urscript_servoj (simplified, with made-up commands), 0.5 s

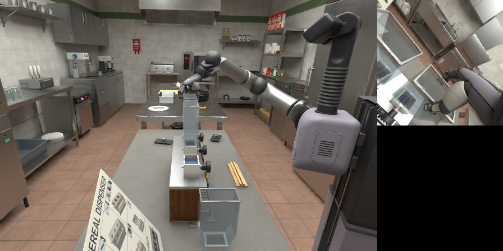R joints 114 30 99 75 -90 -80 23, 580 -41 364, 1 -1 -100, 91 42 1, 53, tips 12 6 105, 20 71 105, 6 71 105, -8 37 46. Torso joints 732. Base. Camera 241 835 563, 34 -88 -33, -93 -37 2
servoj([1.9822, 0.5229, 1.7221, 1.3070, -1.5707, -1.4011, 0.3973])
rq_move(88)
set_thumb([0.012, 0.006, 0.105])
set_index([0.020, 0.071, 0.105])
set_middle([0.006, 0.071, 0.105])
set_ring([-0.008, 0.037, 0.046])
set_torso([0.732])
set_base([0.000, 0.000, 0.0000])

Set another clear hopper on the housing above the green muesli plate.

rq_move(14)
set_thumb([0.012, -0.006, 0.104])
set_index([0.020, 0.083, 0.105])
set_middle([0.006, 0.084, 0.105])
set_ring([-0.008, 0.034, 0.051])
set_base([0.000, 0.000, -0.0001])
